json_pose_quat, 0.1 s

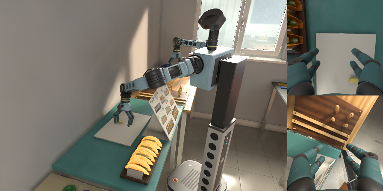R 454 -199 1147, 0 0 -100, -67 -74 0, 53, tips 19 -35 131, 19 35 131, -19 35 131, -19 -35 131. L 328 532 949, -12 26 -96, 92 38 -1, 80, tips 19 48 131, 19 -48 131, -19 -48 131, -19 48 131. Base. Camera -494 1212 1629, 62 -66 -42, -72 -69 1
{"right": {"position": [0.454, -0.199, 1.147], "rotation": [0.002, -0.933, 0.359, 0.001], "gripper": 0.053, "thumb": [0.019, -0.035, 0.131], "index": [0.019, 0.035, 0.131], "middle": [-0.019, 0.035, 0.131], "ring": [-0.019, -0.035, 0.131]}, "left": {"position": [0.328, 0.532, 0.949], "rotation": [0.123, -0.550, -0.823, -0.078], "gripper": 0.080, "thumb": [0.019, 0.048, 0.131], "index": [0.019, -0.048, 0.131], "middle": [-0.019, -0.048, 0.131], "ring": [-0.019, 0.048, 0.131]}, "base": [0.000, 0.000, 0.000]}

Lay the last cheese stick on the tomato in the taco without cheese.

{"right": {"rotation": [0.001, -0.933, 0.359, 0.001], "gripper": 0.054}, "left": {"position": [0.398, 0.500, 0.945], "rotation": [0.107, -0.555, -0.822, -0.069]}}
